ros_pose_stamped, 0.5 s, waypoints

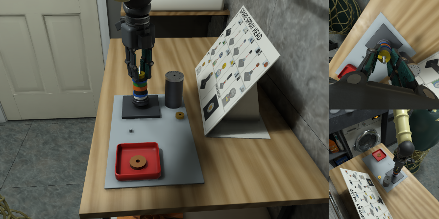R 643 243 140, 0 1 -100, 89 45 1, 29. Camera 644 -502 540, 8 80 -59, 100 -9 2
pose: {position: {x: 0.6426, y: 0.2431, z: 0.1397}, orientation: {x: -0.522, y: -0.853, z: -0.005, w: 0.002}}
gripper: {position: 0.0287}

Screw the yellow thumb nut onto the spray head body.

pose: {position: {x: 0.6425, y: 0.2439, z: 0.1379}, orientation: {x: -0.520, y: -0.854, z: -0.005, w: 0.003}}
gripper: {position: 0.0471}
